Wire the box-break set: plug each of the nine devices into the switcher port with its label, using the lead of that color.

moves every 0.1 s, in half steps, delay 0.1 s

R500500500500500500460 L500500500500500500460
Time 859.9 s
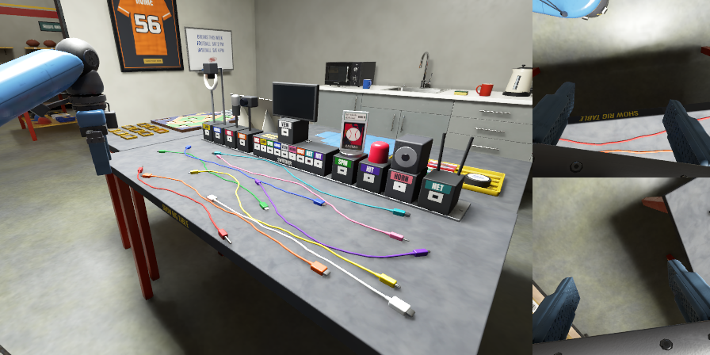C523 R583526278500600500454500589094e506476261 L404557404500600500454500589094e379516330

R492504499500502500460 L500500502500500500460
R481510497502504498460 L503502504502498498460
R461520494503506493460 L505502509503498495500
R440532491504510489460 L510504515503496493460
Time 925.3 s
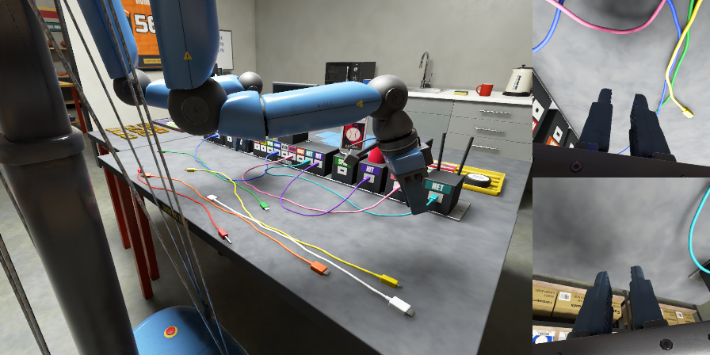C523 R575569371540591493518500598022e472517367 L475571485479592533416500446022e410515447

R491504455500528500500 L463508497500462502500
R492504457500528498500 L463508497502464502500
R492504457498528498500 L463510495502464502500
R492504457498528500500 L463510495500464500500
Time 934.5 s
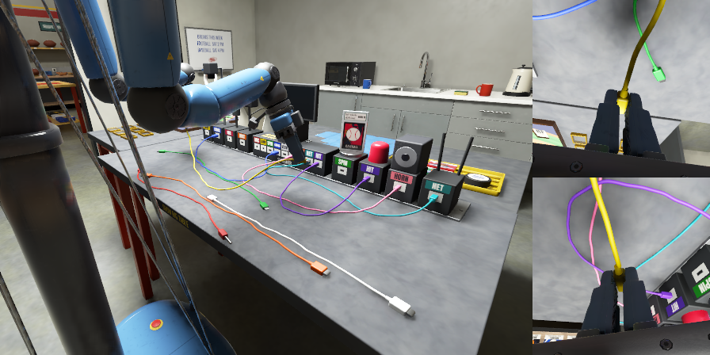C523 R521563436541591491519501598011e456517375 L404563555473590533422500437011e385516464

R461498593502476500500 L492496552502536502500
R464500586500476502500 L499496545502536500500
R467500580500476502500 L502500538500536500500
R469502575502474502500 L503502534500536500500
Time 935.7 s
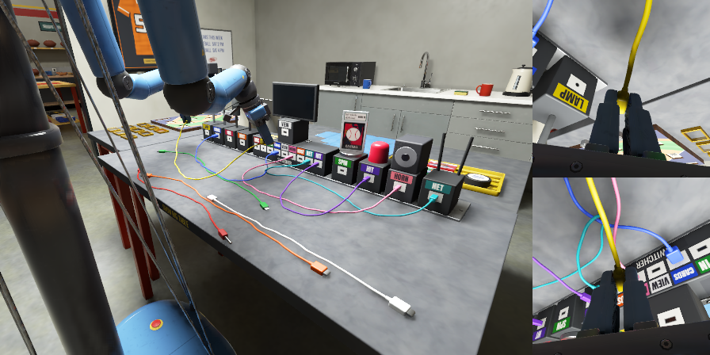C523 R501565485540591514464501593011e461513399 L408565576507590544401500516011e385514473

R476508554500476500500 L518508511500536500500
R474508554500476500500 L518508511500536500500
R474508554500476502500 L518508513500536500500
R476508554500474502500 L518510513500538500500
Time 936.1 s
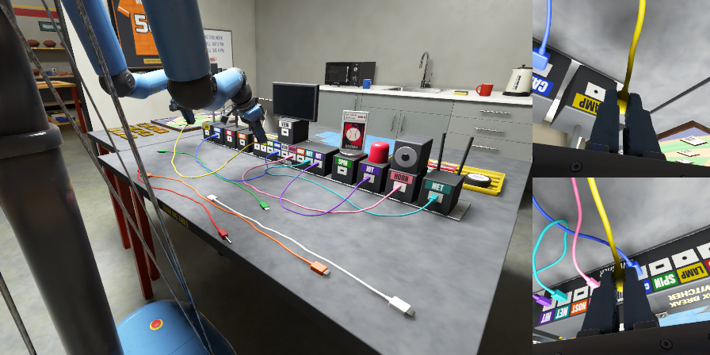C523 R496567495537591521450501586011e461512405 L412567579517590541408500539011e385513477

R475508552502476500500 L518510511500536498500
R477512550502478500500 L518510510500534498500
R484520545500482500500 L516520510500528500500
R491528536500486500500 L514530510502520500500
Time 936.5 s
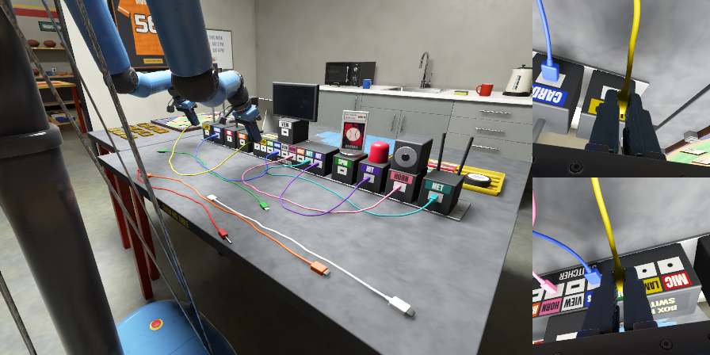C523 R490570507532591527435500576011e461509412 L416569582528589535422500563011e385511483

R498536525500492500500 L514536510502512500500
R504540516500496502500 L511540508
R507536509 L509536509500502500500
R507528505 L507528505
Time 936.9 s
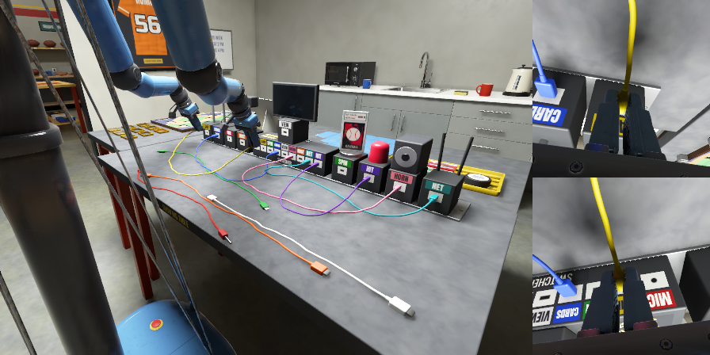C523 R490578513530591529429501571011e462505419 L419577584532589532429500570011e386509488

R504514501 L503514504
hold
hold
hold
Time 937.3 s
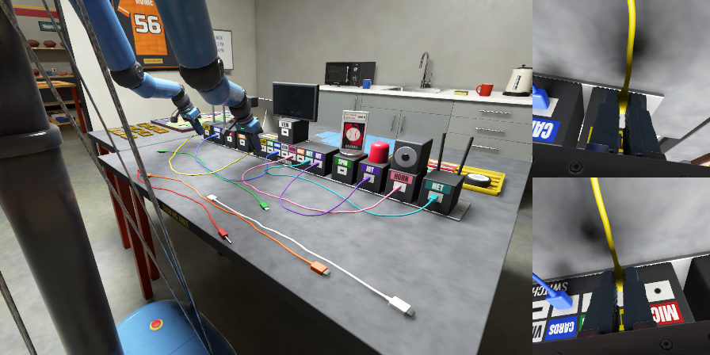C523 R491581514529591529429500571011e463504422 L420581585532589532429500571011e387507491

hold
hold
R500500502 L502500500
R503500504 L505500503498500502500
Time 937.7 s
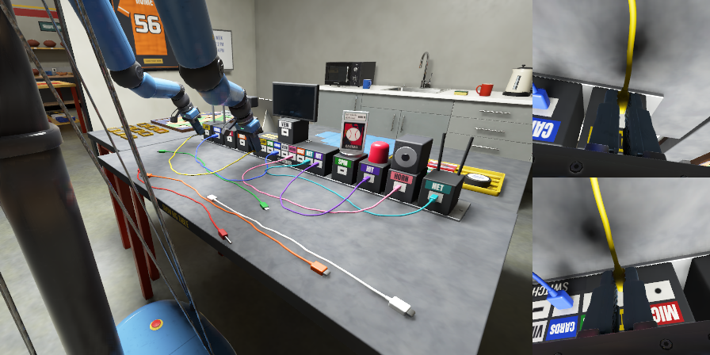C523 R491581514529591529429500571011e463504421 L420581585532589532429500571011e387508490

R505498505 L507498505
R507498505 L507498507
R507498507 L507500507
R507498507 L507500507
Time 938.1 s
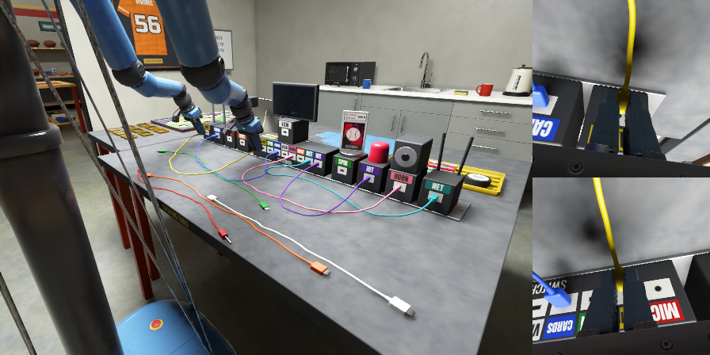C523 R492581515530591529429500571011e463503423 L421581586531590531429500571011e388507492

R507498507 L507500507
R507498507 L507498509
R507498509 L510498511
R510500513 L512498514
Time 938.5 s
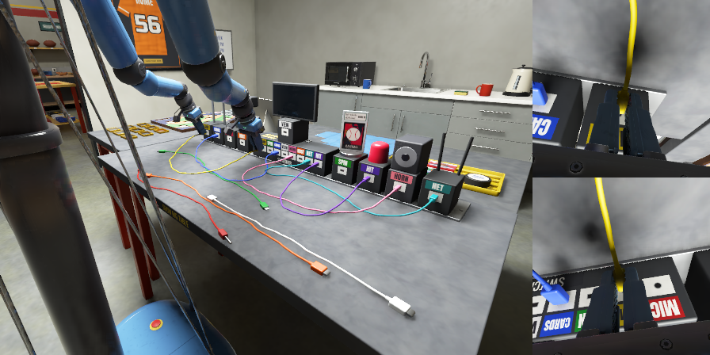C523 R493581516529591529429500571011e464501425 L422581587531590531429500571011e389505495

R512500514 L515498516
R515500516 L517500518
R517500518 L519500517
R519500521 L521500521
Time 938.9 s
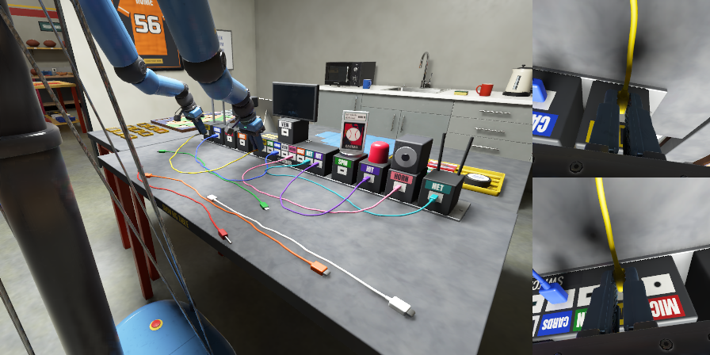C523 R493581517529592528429500571011e465500427 L422581588530590530429500571011e389504496

R522500523 L522500523502500498500
R522500523 L521500521
R522498525 L524500525
R526498526 L526500528
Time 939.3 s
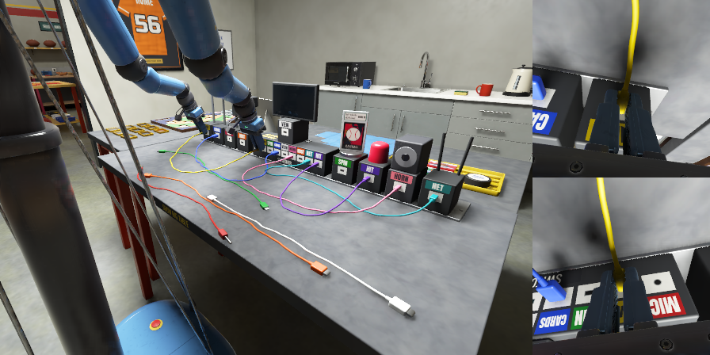C523 R494581517528592528429501570011e466498430 L423581589530591530429500571011e390503499

R529498530 L531500530
R531498534 L533500533
R534498537 L536500537
R509510509498500502500 L509510509500500500500 B500500500
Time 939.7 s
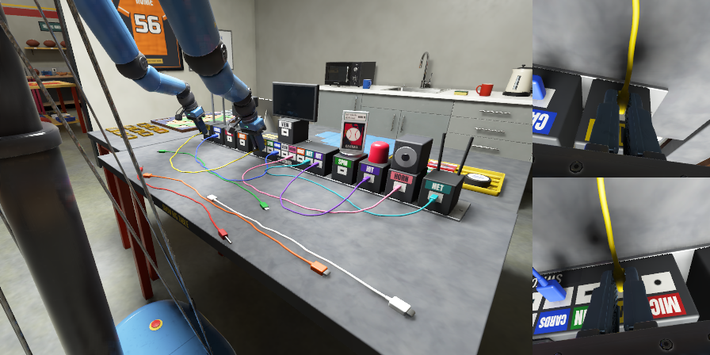C523 R494581517528592527429501571011e466496431 L423581589529591529429501570012e391502500

R509510509500500500500 L509510509500500500500
hold
hold
hold
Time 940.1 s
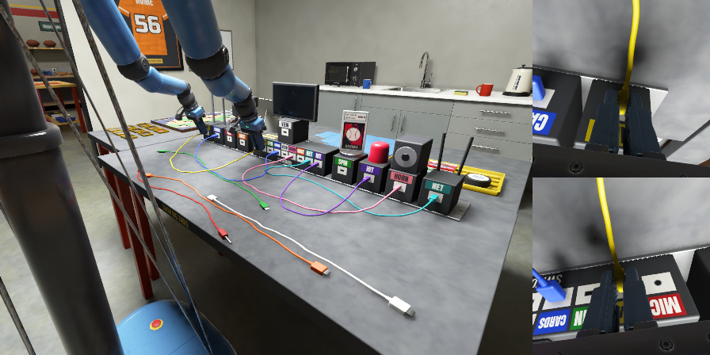C523 R494581518527592527429501570011e466498430 L423581589528592528429500570011e390502499

hold
R505506507 L505508507498500502500 B500500500
hold
L505508507500500500500
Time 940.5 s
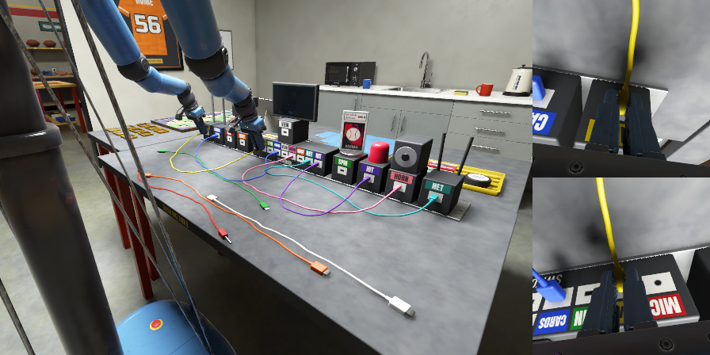C523 R494581518528592526429501571011e466498430 L423581589528592528429500571011e390502499

L507508507
R505506507498500502516 L507508507500500500516
hold
R505506505500500500500
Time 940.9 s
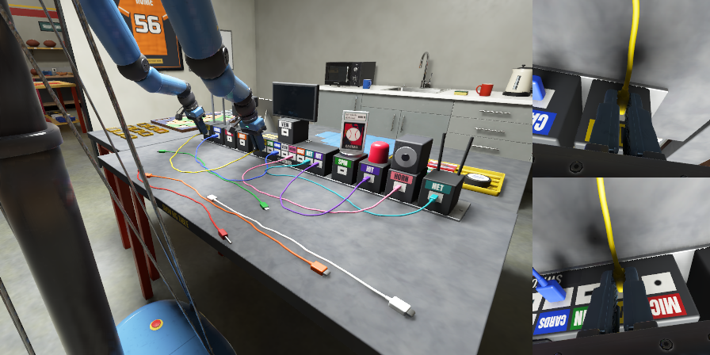C523 R494581518527593526429501571011e466498430 L423581589528592528429500571012e390503499

hold
hold
hold
R502500502 L504502501
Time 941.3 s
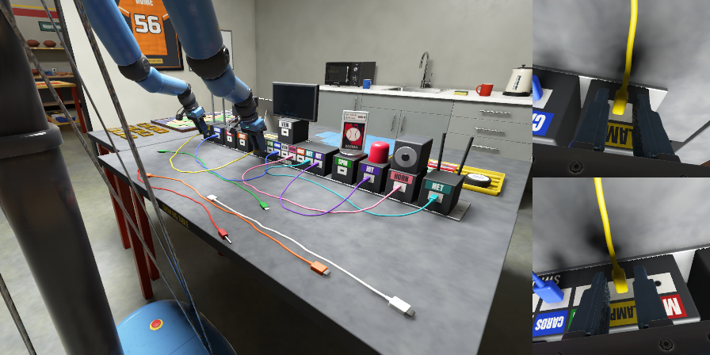C523 R494582518527593526429501571027e466498430 L423582589528592528429500571027e390502499

R502492502 L502492500502500498500
R501480496 L499478496502498498500
R497460482502506500500 L492458485500488500500
R494448462502514498500 L482450472500478500500
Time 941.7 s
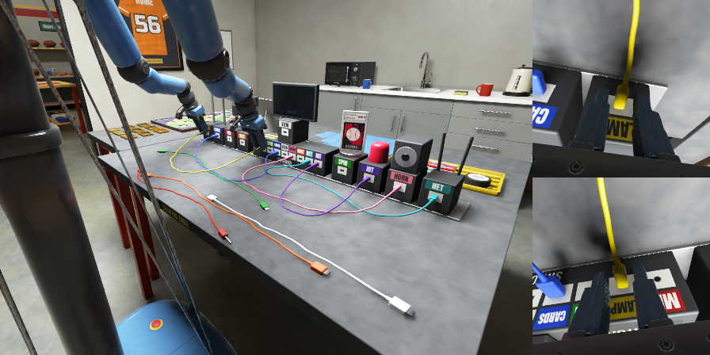C523 R495579518527593526430501571027e465499428 L423579589528591529428501569027e390504497

R495462442502524498500 L479464465500470500500
R502480433502530500500 L479482465500466500500
R506492432500532500500 L481492468500464500500
R509496436500534498500 L482496472500462500500
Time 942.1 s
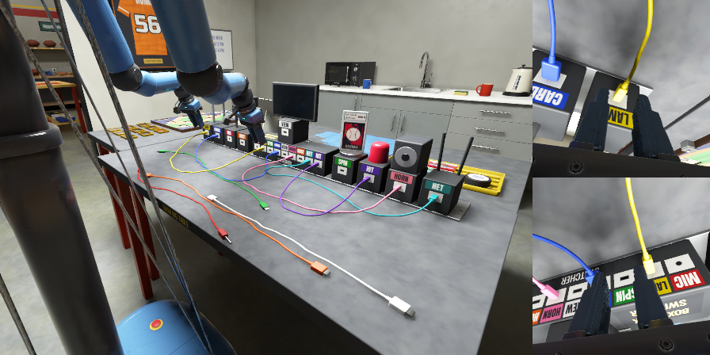C523 R494572505532592522444500583027e463507416 L419572581521591535414501551027e388510485

R509496436500534498500 L484496474500462500500
R506494432500534500500 L482494472500464500500
R506492432500534500500 L481492468500464500500
R506492432500532498500 L481492466500464500500
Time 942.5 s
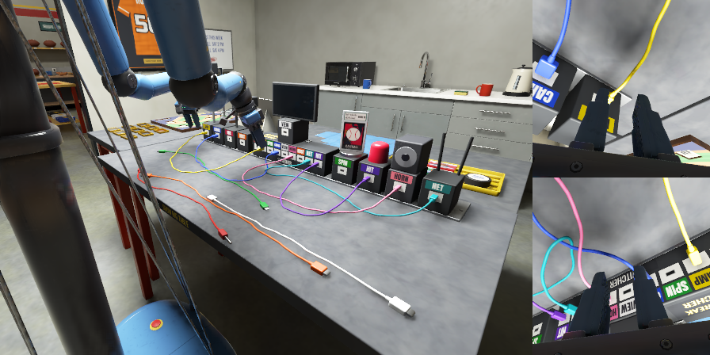C523 R496571491537592513467500594027e461511406 L415570576511591539403501524027e387513476

R508494432500532498500 L483494470500464500500
R508494434500534500500 L483496470500464500500
R509496438498534500500 L484498472500464502500
R509498438498532498500 L484498472500462502500
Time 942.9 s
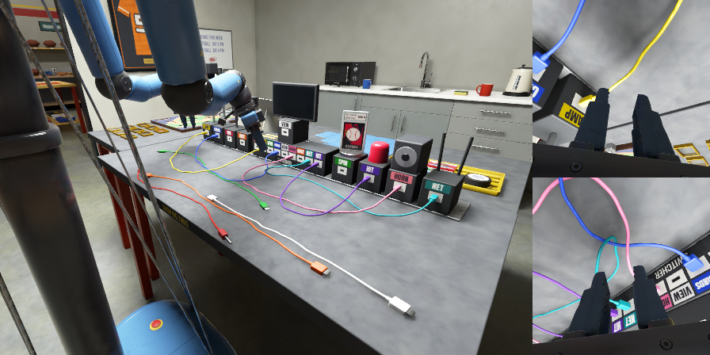C523 R498569474539592502495500600027e460514395 L410569568498591541400500493027e386515468

R509498438500532498500 L486498472500462500500
R509498438500534500500 L486498472500464500500
R511500438500534500500 L486498472500464500500
R511500438500532498500 L488502472500464500500
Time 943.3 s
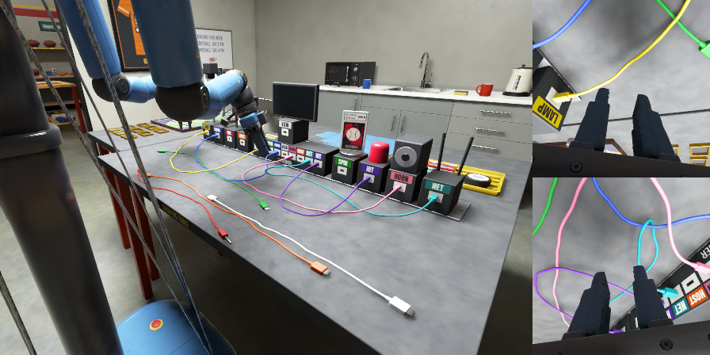C523 R500569460539592492521500598027e459516388 L407569562486591539406501465027e385515465

R511500440500532498500 L488502472500464500500
R511502440498534498500 L488502472500464500500
R511502440498534500500 L488502473500462500500
R512502442500532500500 L488502473500462500500
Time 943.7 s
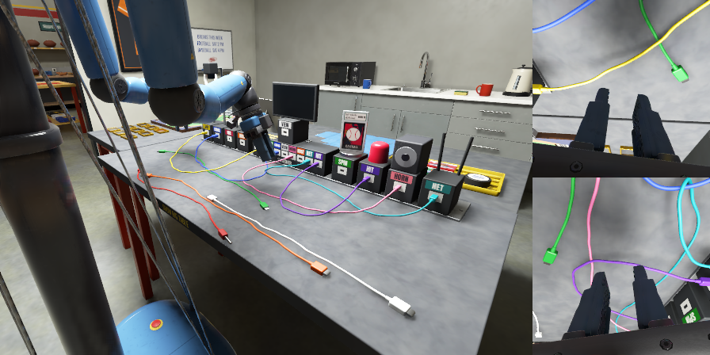C523 R502569449537591483542500591027e458516383 L405569556477591534418501443027e385516463

R512504442500532498500 L488502473500464502500
R512504442498534498500 L490504471500464502500
R512504442498534500500 L490506471500464500500
R512506444500532500500 L490506471500464500500
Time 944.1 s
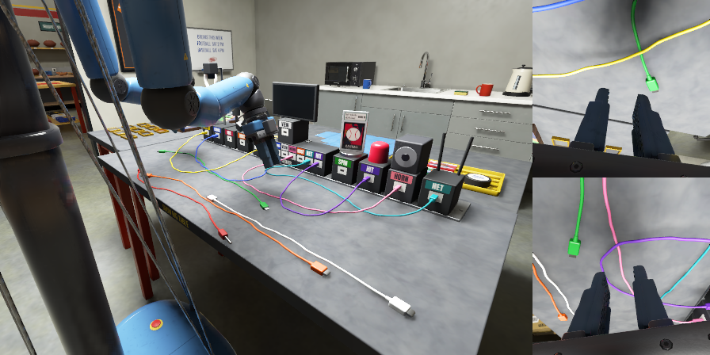C523 R505570434531591472566501575027e457517377 L402570549467591526440501420027e385516463

R512506444500532498500 L490506473498464500500
R512506444500532498500 L492506473498464500500
R512504446500532498500 L492506473500464500500
R510506446498532500500 L492504475500464500500
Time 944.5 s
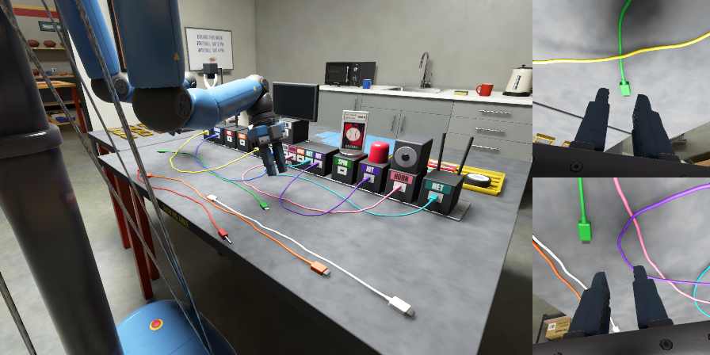C523 R508571423525591467581500559027e455517373 L400571544462591516461500408027e386516463

R511506450498530500500 L492504475500466500500
R510504458498526498500 L494504477500470500500
R506502471500518498500 L496504484500478500500
R504502483500510500500 L497502492500488500500
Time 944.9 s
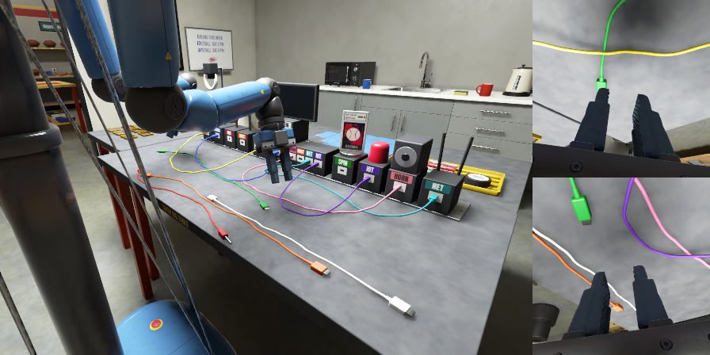C523 R510572413517591461591500541027e453517371 L399572539459591507484500401027e386516464

R501500492 L499502496498494500500
L500500498
R500500500 L500498500500500500500
hold
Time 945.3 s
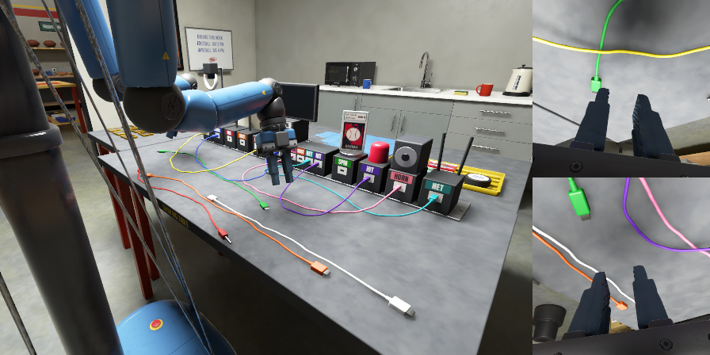C523 R510572411516591461592500538027e453516371 L399573538459591504488500401027e386515464

hold
L500500500
R502500500 L502500500
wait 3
B500504500
B500515500
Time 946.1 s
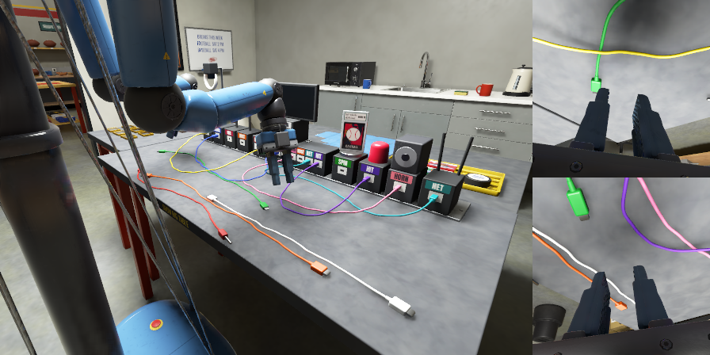C523 R510573412516591461592500538027e452516371 L399573538459591505488500401027e386515465

R498498500 B500528500
B500536500
B500535500
B500528500
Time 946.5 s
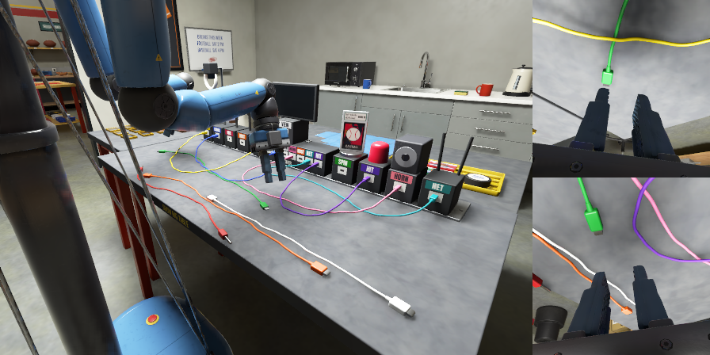C523 R502573420516591461592500538027e443516381 L391572546458591505488500401027e376515474

B500514500
hold
hold
hold
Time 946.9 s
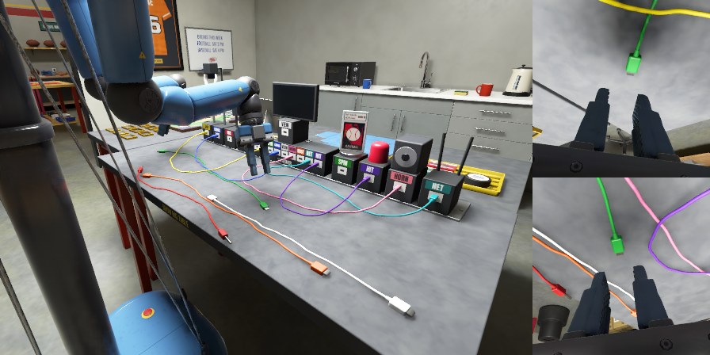C523 R496572426517590460592500538027e440516384 L385574552459591504488499401027e373515477

hold
hold
hold
hold
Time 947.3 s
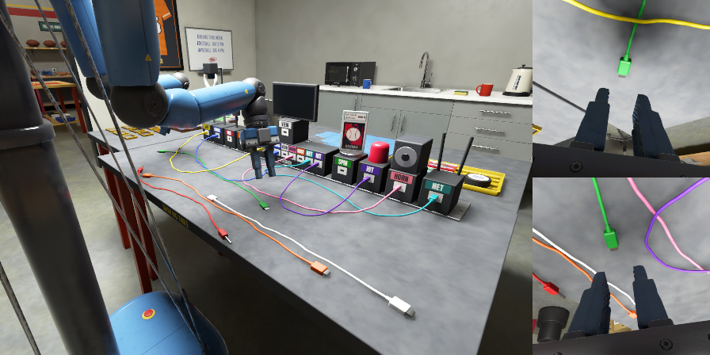C523 R499573423516591461592500538027e440516383 L387572550458591505488500401027e374515476

hold
hold
R501510496 L501506496 B500500500
R494518499 L496520501
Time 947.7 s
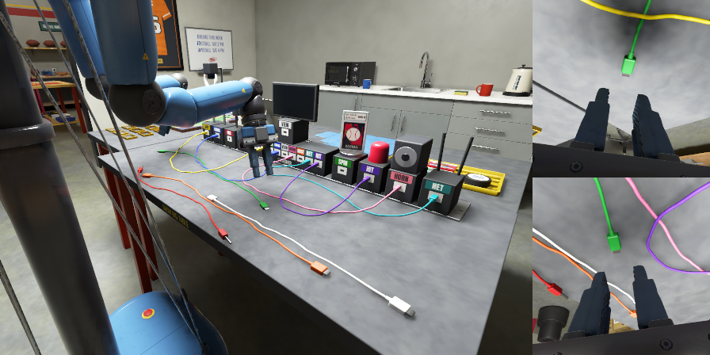C523 R498572424516591461592500538027e440516383 L386573551459591505488500401027e374515477

R490532499 L492536499
R491542495 L491544497
R495536493 L495536495
R499524494 L501520494
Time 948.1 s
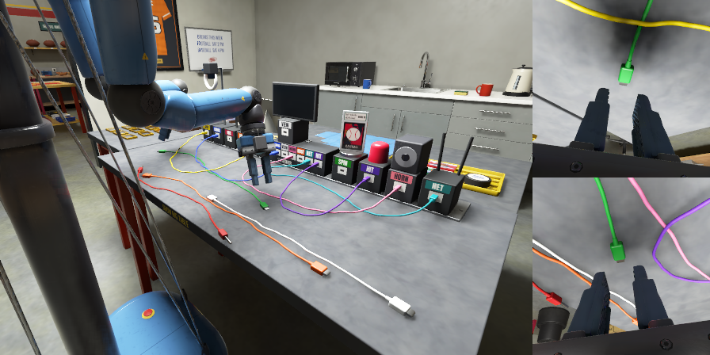C523 R496579423516590461592500538027e440516383 L385580550459591505488500401027e374516477

R501512496 L503508495
hold
R500500500
hold
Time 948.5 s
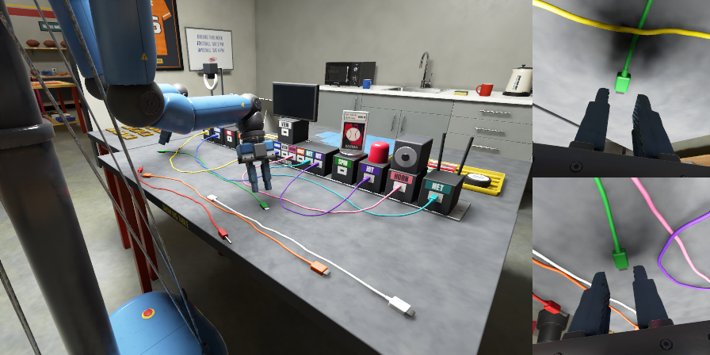C523 R496583422516591461592500538027e439516382 L385583549458591505488500401027e374516477

L498500500
hold
hold
hold
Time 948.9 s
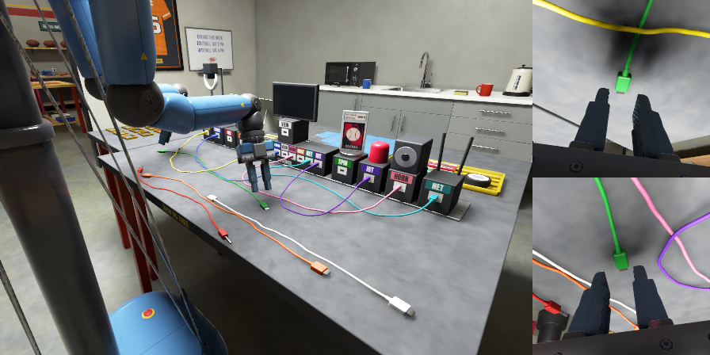C523 R496583423516591461592500538027e439516383 L385583549459591505488500401027e373516476

hold
L498500500
hold
hold
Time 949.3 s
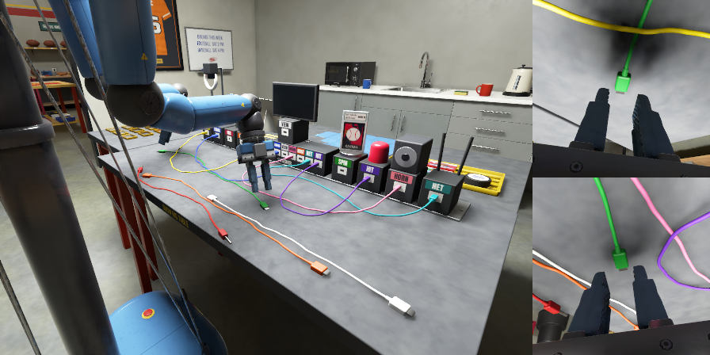C523 R496583422516591461592500538027e439516383 L385583549459591505488500401027e373516476

R501510494 L494510501500500502500
R504520489 L490520499
R506530489 L490528499
R505534491 L492534501
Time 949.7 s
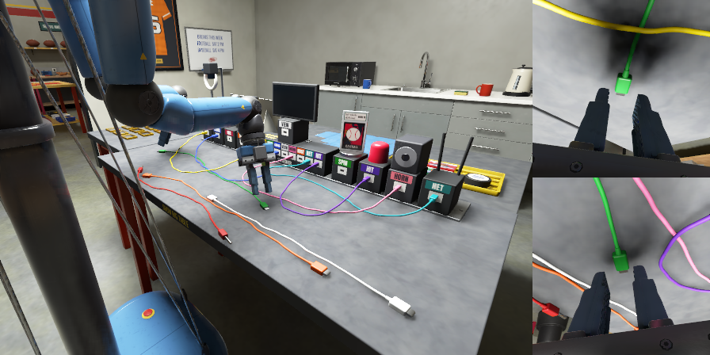C523 R497585421516591461592500538027e439516382 L384585549458591505488500401027e373516477

R501530496 L494532501
R500524500 L498524500
R500514500 L500512500
hold
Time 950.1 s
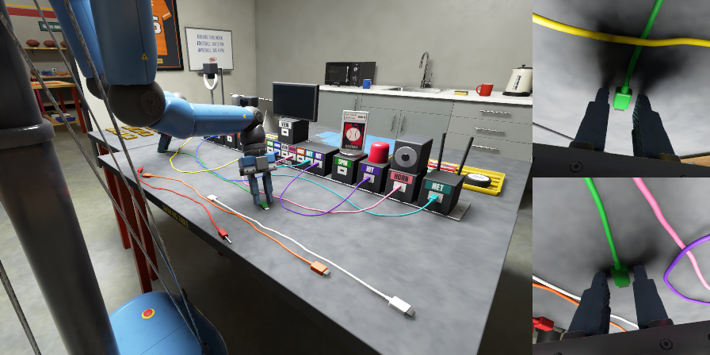C523 R497592420516591461592500538027e440516383 L383592550458590505488500401027e374515478

L500500498
hold
R500500500500500500473 L500500500500500500473
R500500500
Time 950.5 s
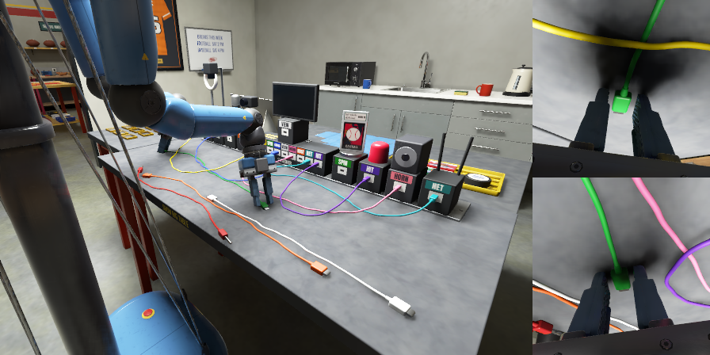C523 R497592420516591461592500538027e440516383 L383592549458591505488500401027e374515478

hold
hold
hold
hold
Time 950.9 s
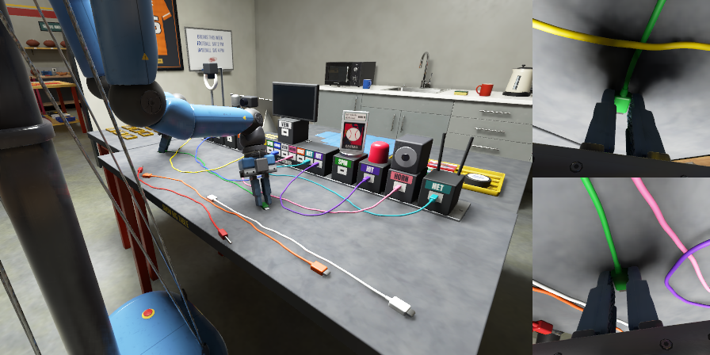C523 R497592420516591461592500538016e440516384 L383592550458590505488500401016e374515478

R500496500 L500498500
R500486502 L500486500
R502470502 L502470502
R509444503500498500500 L508444501500502500500
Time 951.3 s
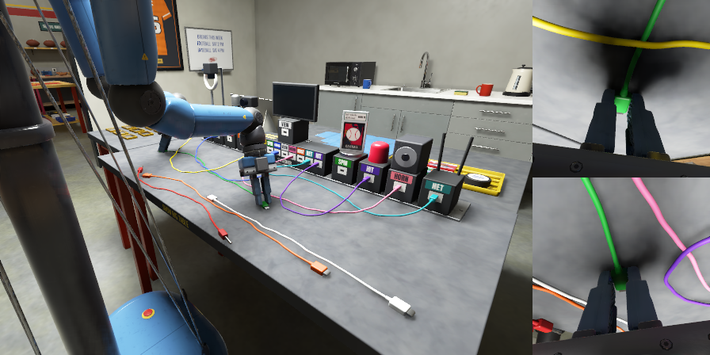C523 R497591420516591461592500538016e440516383 L383591550458591505488500401016e374515478

R513424504500494500500 L518424497500506502500
R520424499500484500500 L532424483500518502500
R529436490498474500500 L544436467500530500500
R532454485498468500500 L546454455500536500500
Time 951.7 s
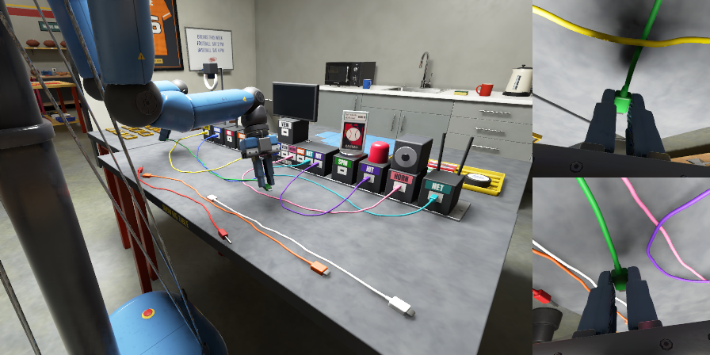C523 R501575421519591463589500546016e438516381 L388575547458590510478500402016e372516472

R530470483500468500500 L548470453498538500500
R528476484500468498500 L548478453498538500500
R528478486500468498500 L548478453500536500500
R528480488500468500500 L548480454500536498500
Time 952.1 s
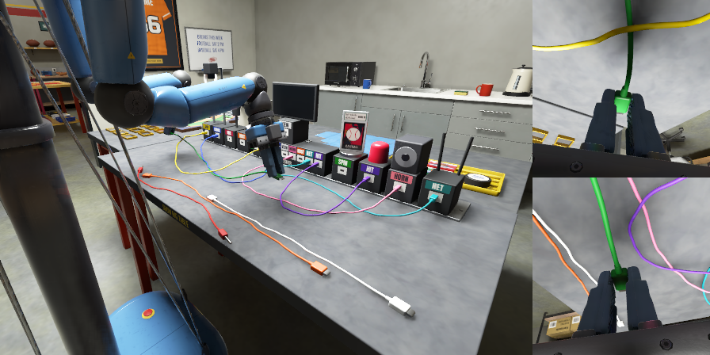C523 R507569417527591468577500564016e435516379 L397569538462590520455500411016e369517466

R529480492500466500500 L550482456498538498500
R530484496500466500500 L555486460498538500500
R530486498500468500500 L557488463500536500500
R531490504500468500500 L558490469500536498500
